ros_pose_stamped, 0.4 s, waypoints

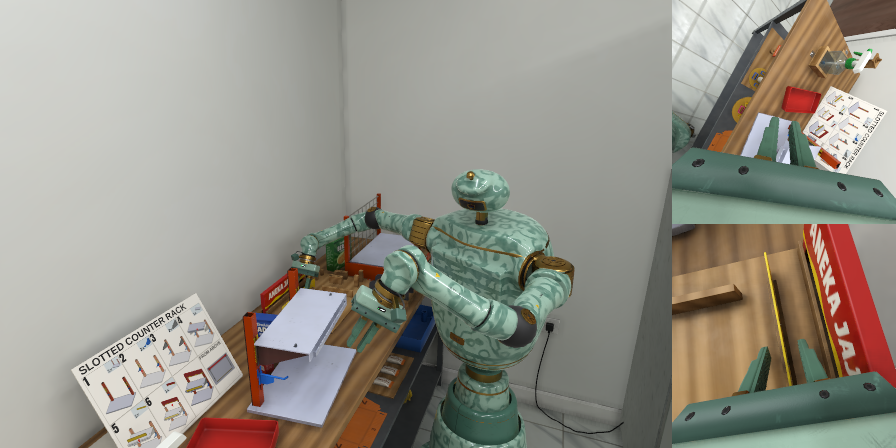R 371 -651 46, 45 23 -87, 53 -85 5, 39. L 667 150 333, 46 -25 -85, 67 -53 51, 15. Base. Camera 1175 854 900, -52 -79 -31, -83 56 -3
right_pose: {position: {x: 0.3715, y: -0.6507, z: 0.0464}, orientation: {x: -0.927, y: -0.272, z: -0.255, w: 0.047}}
right_gripper: {position: 0.0389}
left_pose: {position: {x: 0.6667, y: 0.1504, z: 0.3325}, orientation: {x: 0.861, y: 0.432, z: 0.156, w: 0.221}}
left_gripper: {position: 0.0155}
base: {forward: 0.0000, left: 0.0000, turn_left: 0.000}

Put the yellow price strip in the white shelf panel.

right_pose: {position: {x: 0.3716, y: -0.6502, z: 0.0459}, orientation: {x: -0.927, y: -0.272, z: -0.255, w: 0.047}}
right_gripper: {position: 0.0000}
left_pose: {position: {x: 0.6667, y: 0.1504, z: 0.3324}, orientation: {x: 0.861, y: 0.432, z: 0.155, w: 0.221}}
base: {forward: 0.0001, left: -0.0002, turn_left: 0.001}
